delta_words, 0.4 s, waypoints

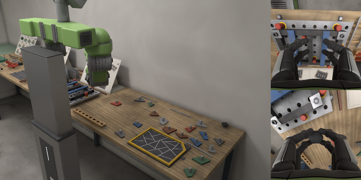R -327 722 1715, 0 100 0, 89 0 45, 13, tips 19 -14 145, 18 15 145, -18 16 145, -18 -16 146. L -615 719 1788, 0 100 -1, -74 0 67, 39, tips 18 27 146, 18 -28 146, -18 -27 146, -18 27 146. Base. Camera 873, 0 41 91, 100 0 0

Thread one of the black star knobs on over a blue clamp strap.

R right 1 near 1 tipaway 0 close 13t498515494i501479490m501476489r501524489 L right 1 up 1 near 1 tipaway 0 close 1t500500500i500500500m500500500r500499500 B474586500
